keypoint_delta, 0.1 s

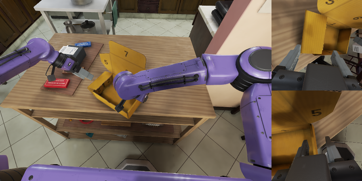R 24 508 320, 25 90 37, 84 -1 -54, 46. L -253 486 425, 60 80 3, 69 -51 -51, 84. Base. Head 3 55. Camera 1454, 0 82 57, 100 0 0

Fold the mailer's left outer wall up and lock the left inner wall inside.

R495560522511498496490500509 L488535547511469473541487489 B500500500
